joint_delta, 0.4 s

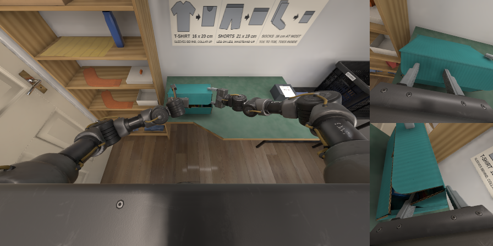R joints 71 33 -119 71 22 3 18, 709 -156 130, 65 67 -35, 50 -3 86, 71. L joints 48 14 -74 93 6 -75 68, 645 29 158, 81 -5 -58, -5 -100 2, 59. Torso joints 829. Base. Head 0 57. Camera 118 -1 711, 54 0 -84, 0 -100 0

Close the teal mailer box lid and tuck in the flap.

R505503499508494498504499 L523498448468537519510501 B500500500
